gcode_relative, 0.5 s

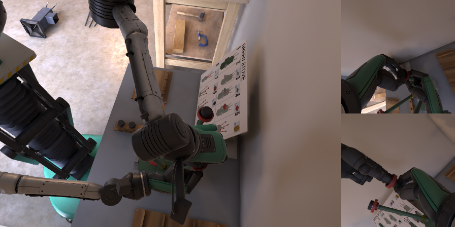R 602 160 346, 12 99 5, 98 -10 -19, 0, tips 17 49 121, 25 55 126, 6 45 120, -10 43 56, -22 42 51. L 610 141 398, -19 8 -98, -74 -67 9, 19, tips 22 -32 123, 23 -71 126, 4 -62 124, -10 -40 60, -21 -40 54. Base. Camera 633 -29 883, -26 42 -87, 84 55 2

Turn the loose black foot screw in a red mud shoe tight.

T1 G91 G1 X0.1 Y0.1 Z-0.4
T2 G91 G1 X-1.3 Y-4.2 Z3.5 A-4.2 B0.8 C-20.8 S2.0
T2 M100 (thumb) -4.5 0.6 0.4
T2 M100 (index) -0.6 0.9 -1.5
T2 M100 (middle) 0.2 -1.7 0.7
T2 M100 (ring) 0.4 -0.9 -2.5
T2 M100 (little) -0.6 -1.8 -3.1
